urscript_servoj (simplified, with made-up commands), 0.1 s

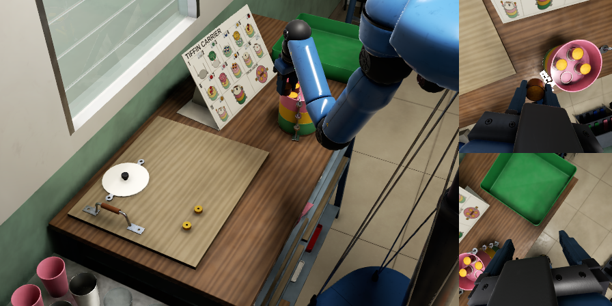R joints 20 18 115 0 -108 0, 548 -386 1149, 40 -15 -91, -34 -94 0, 94. L joints -21 19 104 0 -113 15, 527 50 1085, 16 -5 -99, -10 -99 4, 35. Torso joints 831. Base. Camera -475 1077 2122, 57 -46 -68, -62 -78 0
right: servoj([0.3492, 0.3102, 2.0115, -0.0019, -1.8851, 0.0001])
right: rq_move(0)
left: servoj([-0.3582, 0.3261, 1.8178, -0.0076, -1.9704, 0.2550])
left: rq_move(161)
set_torso([0.831])
set_base([0.000, 0.000, 0.0000])

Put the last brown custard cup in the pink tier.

right: servoj([0.3499, 0.3100, 2.0120, -0.0007, -1.8853, -0.0001])
left: servoj([-0.4537, 0.3904, 1.7179, 0.0019, -1.9421, 0.3570])
left: rq_move(169)
set_base([0.000, 0.000, 0.0002])
